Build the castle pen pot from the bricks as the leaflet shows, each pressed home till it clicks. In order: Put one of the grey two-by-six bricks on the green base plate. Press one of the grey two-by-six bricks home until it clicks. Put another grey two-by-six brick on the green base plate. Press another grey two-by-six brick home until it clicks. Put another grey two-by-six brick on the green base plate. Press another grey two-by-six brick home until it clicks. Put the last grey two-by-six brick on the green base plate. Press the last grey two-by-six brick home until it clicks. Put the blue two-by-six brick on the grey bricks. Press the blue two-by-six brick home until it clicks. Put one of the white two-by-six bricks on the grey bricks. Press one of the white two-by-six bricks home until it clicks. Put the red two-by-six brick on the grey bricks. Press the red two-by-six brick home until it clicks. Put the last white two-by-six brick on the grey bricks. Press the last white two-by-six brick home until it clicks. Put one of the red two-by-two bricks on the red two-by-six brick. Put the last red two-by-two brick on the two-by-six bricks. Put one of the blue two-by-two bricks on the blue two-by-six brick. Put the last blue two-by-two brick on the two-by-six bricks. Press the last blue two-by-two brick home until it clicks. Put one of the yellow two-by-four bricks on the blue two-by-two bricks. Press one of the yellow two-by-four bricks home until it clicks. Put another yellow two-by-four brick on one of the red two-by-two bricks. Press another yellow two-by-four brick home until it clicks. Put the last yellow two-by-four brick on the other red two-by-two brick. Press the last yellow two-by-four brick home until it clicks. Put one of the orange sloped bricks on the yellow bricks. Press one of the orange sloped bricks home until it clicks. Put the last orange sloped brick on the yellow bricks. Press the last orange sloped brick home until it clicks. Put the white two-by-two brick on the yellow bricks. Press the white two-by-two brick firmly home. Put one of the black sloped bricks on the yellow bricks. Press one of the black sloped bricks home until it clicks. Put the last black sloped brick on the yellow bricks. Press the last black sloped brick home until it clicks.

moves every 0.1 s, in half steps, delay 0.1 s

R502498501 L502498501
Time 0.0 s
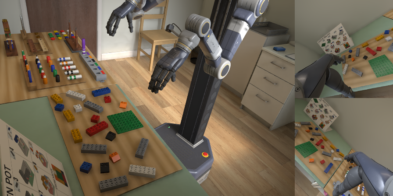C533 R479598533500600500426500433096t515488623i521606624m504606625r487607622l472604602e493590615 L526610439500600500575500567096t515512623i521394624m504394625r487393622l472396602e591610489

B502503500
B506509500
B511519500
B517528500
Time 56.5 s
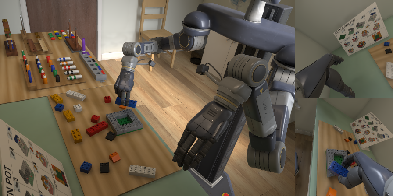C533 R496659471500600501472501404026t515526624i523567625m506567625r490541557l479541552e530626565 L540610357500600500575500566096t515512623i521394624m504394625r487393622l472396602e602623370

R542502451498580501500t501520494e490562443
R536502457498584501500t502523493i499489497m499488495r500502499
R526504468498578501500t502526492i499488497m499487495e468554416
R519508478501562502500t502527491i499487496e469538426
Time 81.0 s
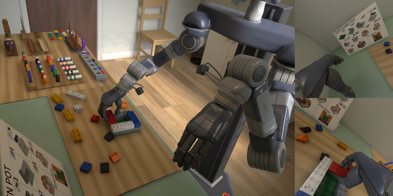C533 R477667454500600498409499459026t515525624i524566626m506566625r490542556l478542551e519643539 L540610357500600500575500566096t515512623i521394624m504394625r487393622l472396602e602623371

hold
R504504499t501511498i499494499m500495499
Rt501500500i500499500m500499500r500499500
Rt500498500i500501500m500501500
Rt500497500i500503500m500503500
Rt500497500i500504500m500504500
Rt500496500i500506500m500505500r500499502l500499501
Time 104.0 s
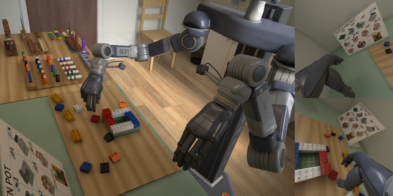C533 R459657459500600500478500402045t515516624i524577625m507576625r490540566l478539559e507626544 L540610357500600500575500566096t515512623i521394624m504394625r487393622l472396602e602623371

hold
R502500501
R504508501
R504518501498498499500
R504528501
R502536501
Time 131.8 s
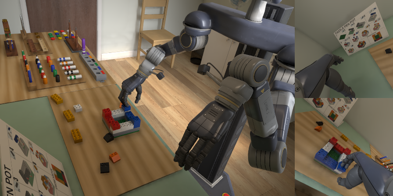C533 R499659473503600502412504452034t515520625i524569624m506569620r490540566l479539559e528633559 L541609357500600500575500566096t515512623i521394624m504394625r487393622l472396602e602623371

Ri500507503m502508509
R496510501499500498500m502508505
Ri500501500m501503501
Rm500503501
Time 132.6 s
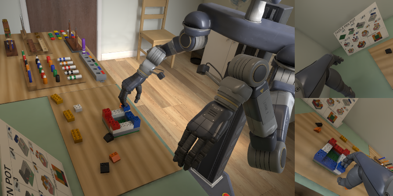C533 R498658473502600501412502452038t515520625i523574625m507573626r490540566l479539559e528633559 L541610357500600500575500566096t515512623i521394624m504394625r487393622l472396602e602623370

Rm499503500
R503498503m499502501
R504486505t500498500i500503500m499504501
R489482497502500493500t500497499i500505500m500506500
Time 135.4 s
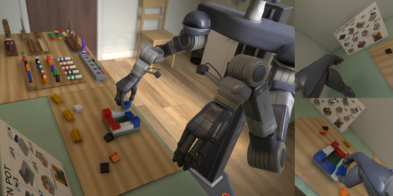C533 R493658470500600500423500437026t515528624i524568625m506568625r490540560l479540555e529633560 L540610357500600500575500566096t515512623i521394624m504394625r487393622l472396602e602623371

R504488501500520500500t503526491i498486496m500487495r500501497l500501498
R504492501500524500500t502524492i499487497m500488496l500501498
R504496501500522500500t502522493i499488497m500489496e484508482
R504498501500514500500t502521493r499501499l500501499
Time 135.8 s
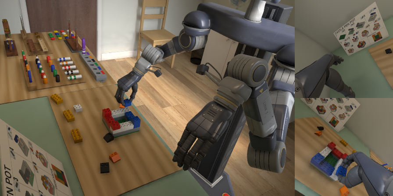C533 R493656470500600499414500448026t515527624i524568626m507568625r490541557l478541552e527635556 L540610357500600500575500566096t515512623i521394624m504394625r487393622l472396602e602623371

Rt502520494i498490497m499490497
Rt502519494r500502499
Rt502520494
R502502501498500501500t502521493i499489497m500490496
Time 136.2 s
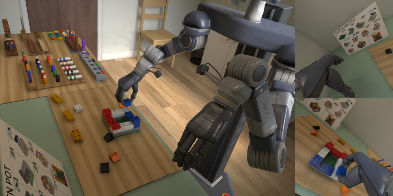C533 R494656470500600500412500452026t515527624i523568625m506568625r490542556l478542551e526635555 L540610357500600500575500566096t515512623i521394624m504394625r487393622l472396602e602623371

R503514503491502507500t502523492i499488496m500489495
R505526503484502511500t502524492i499487496m500488495
R507528502t502526491e551504525
R506524500497500503500t503528490i499486496m499487495e515490517
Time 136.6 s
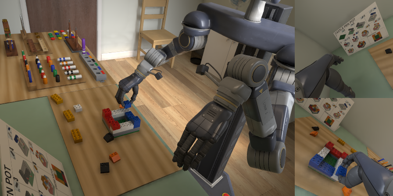C533 R494660470496600492412493453026t515527624i524568625m506568625r490543556l478542551e537637560 L540610357500600500575500566096t515512623i521394624m504394625r487393622l472396602e602623371

R501514498e493488510
R499506498i498486496e485486506
R498500501e484484509
R499500504e487482512
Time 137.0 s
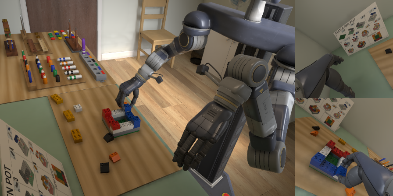C533 R494662470495600492412492453026t515527624i524568625m506568625r490543556l478542551e535633562 L540610357500600500575500566096t515512623i521394624m504394625r487393622l472396602e602623371

R502500506e489480513
R505500505t502527491i499487496m500488496e491482511
R506502500e488484508
R506502498t503530489i498485496m500486495e484486502
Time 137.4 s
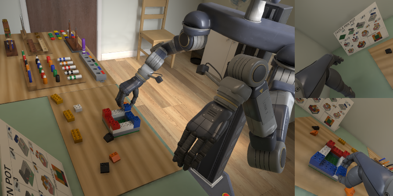C533 R494663471495600492412492453026t515527624i524568625m506568625r490543556l478542551e532629564 L540610357500600500575500566096t515512623i521394624m504394625r487393622l472396602e602623371

R503506497t504532487i498483495m499484494e485486504
R501512498t504533487e487486506
R502518499e491488505
R502520499e493490504
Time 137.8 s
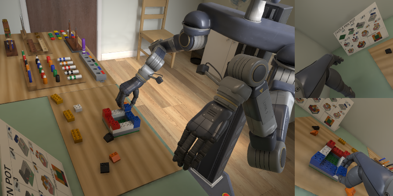C533 R494663471494600492412491453025t515527624i524568625m505568625r490543556l478542551e530626565 L541609357500600500575500566096t515512623i521394624m504394625r487393622l472396602e602623371

Re494494502
hold
hold
hold
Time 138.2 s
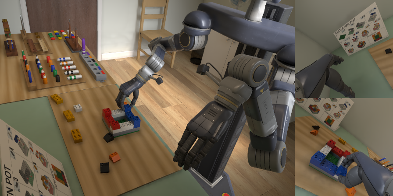C533 R494664471494599492412491454025t515527624i524568625m505568625r490543556l478542551e529624565 L541610357500600500575500566096t515512623i521394624m504394625r487393622l472396602e602623371

R502512499t503526491i498487497m500488496
R502510499t501509498i499496499m500496499
R502506499t500499500i500501500m500501500
R502502499t500498500i501502500m500502500
R502500499t500497500i500503500m500503500
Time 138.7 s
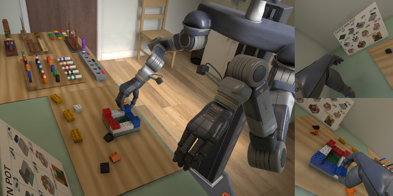C533 R494664471495600492412492453029t515526624i524569625m505570625r490543556l478542551e528624565 L540610357500600500575500566096t515512623i521394624m504394625r487393622l472396602e602623371

R499492498t500496500i500504500m500504500
R494468493t501491500i500506500m500506500r500498504l500499501
R481450483t501493500r500499504l501498505
R456458461502500499500m501503500r500498507l500499504
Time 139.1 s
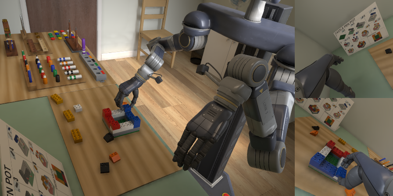C533 R493659469495600492412492453041t515519624i524575625m505575625r490542558l478541552e523623563 L540609357500600500575500566096t515512623i521394624m504394625r487393622l472396602e602623371

R431474441503500497500t500499500l500499503e408484432
R420486431503500497500r499500503l500500502e412478423
R420494429504500499500r500500502e426480423
R420502429504500499500t500501500r500500502l500500502e438484422
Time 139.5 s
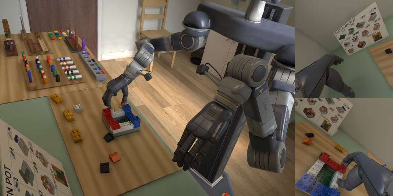C533 R477654456497600495412495453045t515516624i524576625m506577625r490541563l478540556e505620547 L540610357500600500575500566096t515512623i521394624m504394625r487393622l472396602e602623371

R420508431504500499500e449484423
R420514431504500499500r500500502l500500502e457484423
R421522433504500499500r500500501e464486423
R424530438504500499500l501500501e472492425
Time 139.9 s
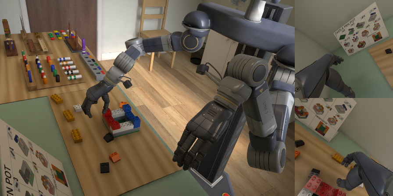C533 R459657440500600498412499453045t515517624i524576625m506577625r490540566l478540559e495616529 L540610357500600500575500566096t515512623i521394624m504394625r487393622l472396602e602623371

R435538448e483498432
R457542464501500502500
R476542482501500502500
R491526496
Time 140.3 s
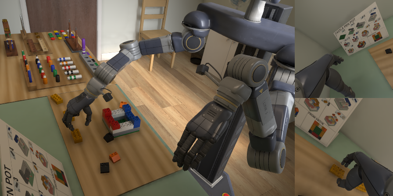C533 R447665430501600500412501453045t515517624i524576625m506577625r490540566l479540559e493616518 L540610357500600500575500566096t515512623i521394624m504394625r487393622l472396602e602623371

R499508502
hold
R501500502
R501502502
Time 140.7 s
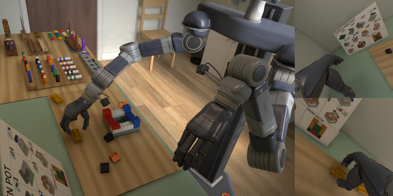C533 R446667429500600500412500453045t515517624i524576625m506577625r490540566l479540559e493617518 L540610357500600500575500566096t515512623i521394624m504394625r487393622l472396602e602623371

R498508501
R496516501
R499524502
R501526502t500504500i500496500m500497500
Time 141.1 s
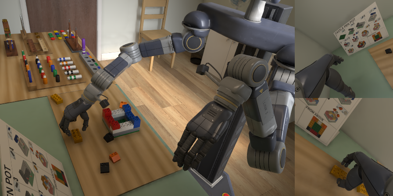C533 R445670429500600500412500453045t515517624i524576625m506577625r490540566l479540559e494619518 L540610357500600500575500566096t515512623i521394624m504394625r487393622l472396602e602623371

R502518501t500505500i500495500m500496500
R502510499t500508500i500492500m500492500
R502506499500502500500t500502500i500499500m500499500
Rt501513498i499494499m500495499r500500498l500500499
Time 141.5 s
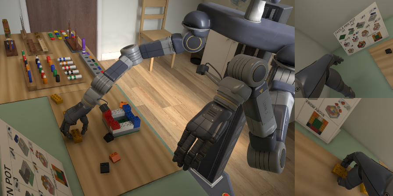C533 R445674429500600500412500453032t515523624i524570625m506571625r490540566l479540559e494620517 L540610357500600500575500566096t515512623i521394624m504394625r487393622l472396602e602623371

Rt500503500i500495500m500496500r500499500l500499500
R503492503t499497500i500501500
R510466506t500508498i499496499m500497499r499500500e491482507
R520438511t502524493i498491497m499493497r500500498l500501498
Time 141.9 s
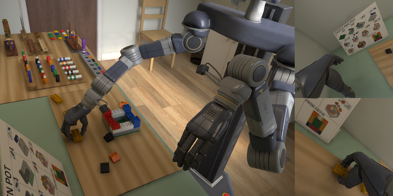C533 R446673430501600500411500454030t515523624i524569625m506568625r490540566l479539559e494619518 L540610357500600500575500566096t515512623i521394624m504394625r487393622l472396602e602623371

R542426523t504535487i498484495m499488495r500500497l501500497
R564428536m499486495r500500497l501501497
R580442546i498481494m500484494r500500497l501501498e508488550
R587458550500498500500r500500497l501501498e513494552
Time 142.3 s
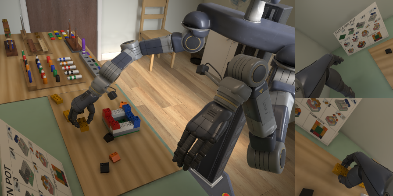C533 R456658435500600500411500454026t515528624i523569625m506569625r490540563l479540556e494615527 L540610357500600500575500566096t515512623i521394624m504394625r487393622l472396602e602623371

R591472551r500500497l500500498e518502549
R596482552t503530488i499483495m499486494r500500497l500500498e521508546
R596488554t503529489i499484495m499486495r500501497l500500498e523508543
R596494554t503528490i498484496m499487495l500501498
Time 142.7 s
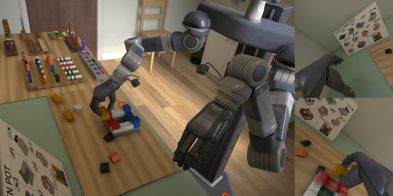C533 R476652447499600499412499453026t515528624i524568625m506568625r490540559l479540553e499617539 L540610357500600500575500566096t515512623i521394624m504394625r487393622l472396602e602623371

R593502550t503527490i498485496r500501498
R584508547t503526491i498486496m499488496r500501499l500501499e528516534
R567516537t503525492l500501499e524512526
R546518524t502524492m500489496r499501499
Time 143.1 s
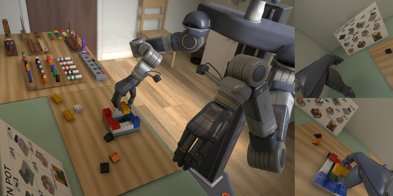C533 R495653458500600500412499453026t515528624i524568625m506569625r490541557l478541552e505620547 L540610357500600500575500566096t515512623i521394624m504394625r487393622l472396602e602623371

R524512512t502523492i499487496r499501499
Rm500490496r500501499
hold
Rt503524492m499489496r500501499
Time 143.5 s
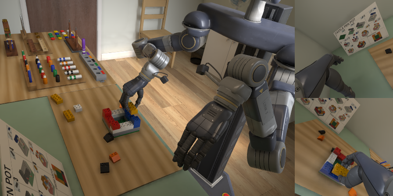C533 R499655460500600500412500453026t515527624i524568625m507569625r490542556l478542551e507621548 L540610357500600500575500566096t515512623i521394624m504394625r487393622l472396602e602623371

R502500501t503525492
R504504501505502505500
R506508500509504510500
R506512498508502508500
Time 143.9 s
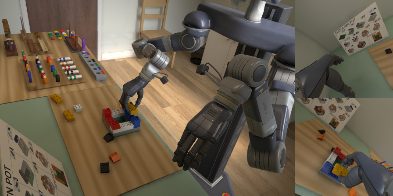C533 R500656460498600503411499454026t515527624i524568625m506568625r490543556l478542551e505622545 L540610357500600500575500566096t515512623i521394624m504394625r487393622l472396602e602623371

R503514497505500505500
R503510497
hold
R502502499495500497500
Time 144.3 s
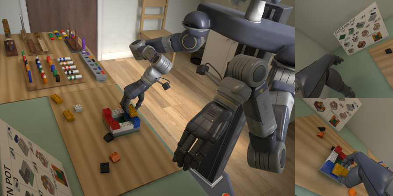C533 R500659459495600506411498454026t515527624i524568625m506569625r490543556l478542551e504622543 L540610357500600500575500566096t515512623i521394624m504394625r487393622l472396602e602623371

R501504502490500494500
R501510504490500494500
R499514504490500494500
hold
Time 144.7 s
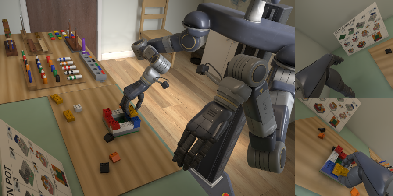C533 R500660460498600500411499454026t515527624i524568625m506568625r490543556l478542551e509624549 L540610357500600500575500566096t515512623i521394624m504394625r487393622l472396602e602623371

hold
hold
R502504501498500501500
R505508503496502501500
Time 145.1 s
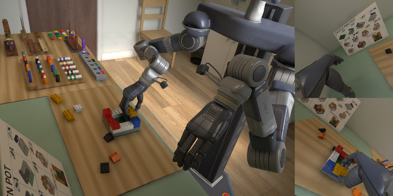C533 R500661460499600498411498454026t515527624i524568625m506568625r490543556l478542551e510624550 L540610357500600500575500566096t515512623i521394624m504394625r487393622l472396602e602623371

R505506503
R505502503
R502502499
R498502499
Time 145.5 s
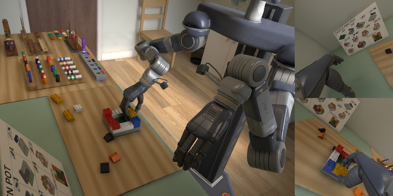C533 R500662460499600496411497455026t515528624i524568625m506569625r490543556l478542551e511625551 L540610357500600500575500566096t515512623i521394624m504394625r487393622l472396602e602623371

R500502500
R502502501
hold
Rt504525491i498486497
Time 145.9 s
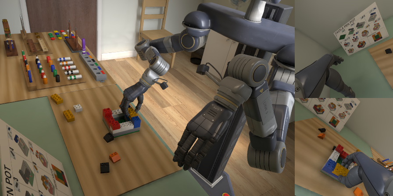C533 R500663460499600496411497455026t515527624i524568625m506569625r490543556l478542551e511625551 L540610357500600500575500566096t515512623i521394624m504394625r487393622l472396602e602623371

R502502501
hold
Rt503519494i498489497m500491497
Rt501507499i499496499m500497499
Rt500499500i500501500m500501500
Rt500498500i500502500m500502500
Rt500497500i500503500m500503500
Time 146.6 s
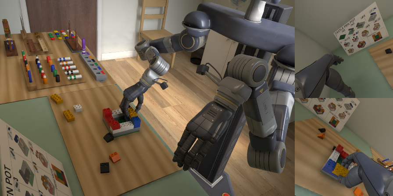C533 R500663460499600496411497455030t515526624i524570626m507571625r490543556l478542551e511625551 L540610357500600500575500566096t515512623i521394624m504394625r487393622l472396602e602623371

R502502501t500496500i500503500m500503500
Rt500497500
Rt500497500m499500500r500498503l500500502
R502498499r500498506l501498505
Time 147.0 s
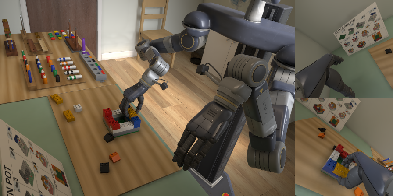C533 R500663460499600497411498455036t515522624i524573626m506573625r490542556l478542551e512625551 L540610357500600500575500566096t515512623i521394624m504394625r487393622l472396602e602623371

Rr500499504l500499503
Rr500501505l501498505
R502496501m501500500r500500505
R502492501l501499504
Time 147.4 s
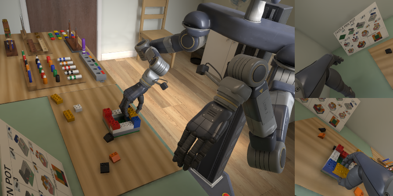C533 R500663460499600497411498455037t515521624i524573626m506573625r490541563l479539557e511625551 L540610357500600500575500566096t515512623i521394624m504394625r487393622l472396602e602623371

R502478501r500499503l500500502e488488493
R505466503502500499500
R517472510509498489500
R532488516514496482500
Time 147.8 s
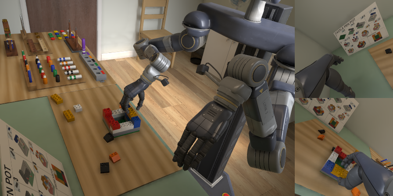C533 R502658461503600500411502455037t515521624i524573626m507573625r490540566l479539559e508622549 L540610357500600500575500566096t515512623i521394624m504394625r487393622l472396602e602623371

R524500512511496487500
R510508506
R502514501
R501518502
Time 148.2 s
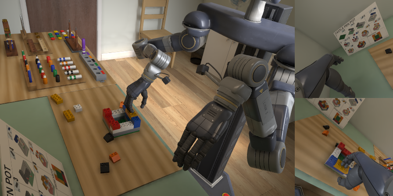C533 R505658463508600504412509453036t515521624i523572625m507572624r490540566l479539559e508623548 L540610357500600500575500566096t515512623i521394624m504394625r487393622l472396602e602623371

R503522503m500501501
R505524503
R507528504i500504500m500503502
R505530505
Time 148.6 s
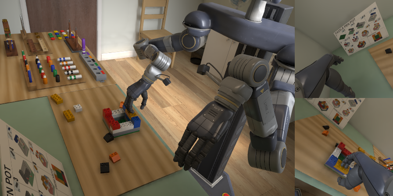C533 R505660462506600503412506453035t515521624i523570625m506571623r490540566l479539559e509623549 L541610357500600500575500566096t515512623i521394624m504394625r487393622l472396602e602623371

R501528502i501505501m500504503
R498528501m500504504
R496526501i501507502m500506505
Ri501509502
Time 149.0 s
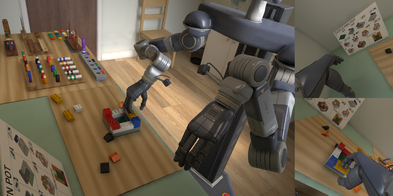C533 R505660462505600502412506453032t515521624i523567624m506568623r490540566l479539559e509623549 L541610357500600500575500566096t515512623i521394624m504394625r487393622l472396602e602623371

Ri502511502m500510505
Ri502513502m500511505
R503522503i502514502m500512506
R508502508i502515502m500513506e496494499
R507480510t500496500i502518502m500517506e489486499
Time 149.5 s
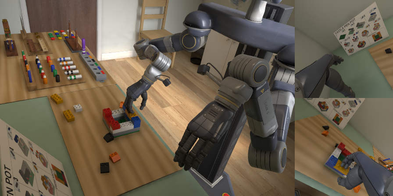C533 R506659463506600503412507453037t515521624i524574625m506573626r490540566l479539559e508623549 L541610357500600500575500566096t515512623i521394624m504394625r487393622l472396602e602623371

R474474505501500498500i501514500m500514503
R438474501500498500500i500505500m500509500
R408482499498496501500i499494499m500496497
R389490498497494503500i499491500m500491497
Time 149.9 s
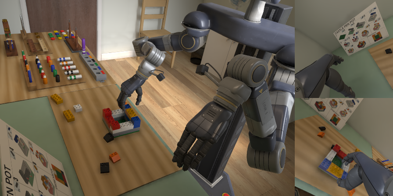C533 R493654463507600504413508452052t515517624i525584626m506585628r490540566l479539559e507619551 L540609357500600500575500566096t515512623i521394624m504394625r487393622l472396602e602623371

R383498498497494505500e493476506
R382504496497496505500i500497500m500496499
R382506496497496505500
R382510496497494505500
